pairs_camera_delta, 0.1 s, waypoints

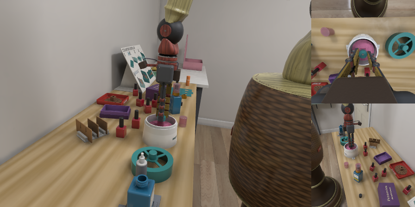R 22 37 712, -8 94 34, -17 33 -93, 27. Base. Camera 382, 7 -94 -34

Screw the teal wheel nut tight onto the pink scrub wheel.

position x=+1 y=-1 z=+1 rotation rx=+0.2 ry=+0.3 rz=+0.0 grip=+19 | base forward=+0 left=+0 turn_left=+0.0
